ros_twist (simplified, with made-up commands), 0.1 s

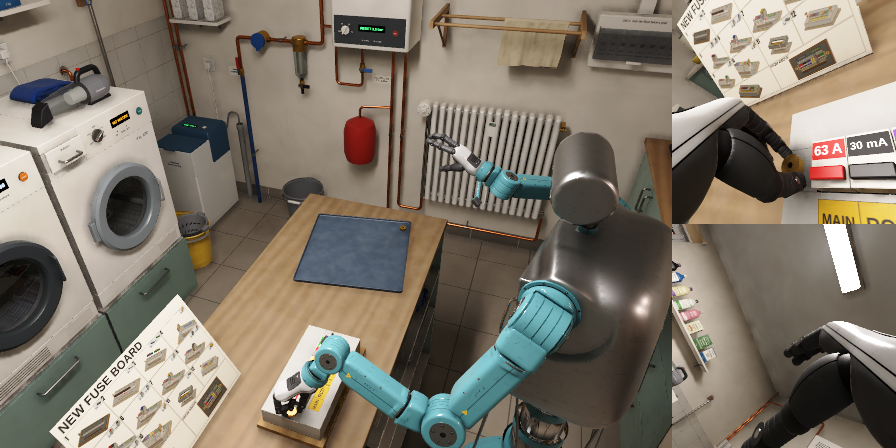R 529 -257 1294, 97 -11 -22, 25 32 91, 96, tips 15 -12 123, 21 106 124, 4 106 125. L 489 504 937, 0 1 -100, -66 -75 -1, 10, tips 15 -30 124, 15 -66 126, 6 -43 74. Base. Camera -60 998 2014, 50 -64 -58, -80 -60 -3

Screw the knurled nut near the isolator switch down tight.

right_twist: {linear: {x: 0.000, y: 0.000, z: 0.000}, angular: {x: 0.00, y: 0.00, z: 0.00}}
right_gripper: {position: 0.096}
right_thumb: {thumb_x: 0.000, thumb_y: 0.000, thumb_z: 0.000}
right_index: {index_x: 0.000, index_y: 0.000, index_z: 0.000}
right_middle: {middle_x: 0.000, middle_y: 0.000, middle_z: 0.000}
left_twist: {linear: {x: 0.000, y: 0.000, z: 0.000}, angular: {x: -0.03, y: 0.03, z: -0.04}}
left_gripper: {position: 0.000}
left_thumb: {thumb_x: 0.005, thumb_y: -0.065, thumb_z: -0.024}
left_index: {index_x: 0.013, index_y: 0.097, index_z: -0.030}
left_middle: {middle_x: 0.001, middle_y: 0.003, middle_z: -0.010}
cmd_vel: {linear: {x: 0.000, y: 0.000}, angular: {z: 0.00}}
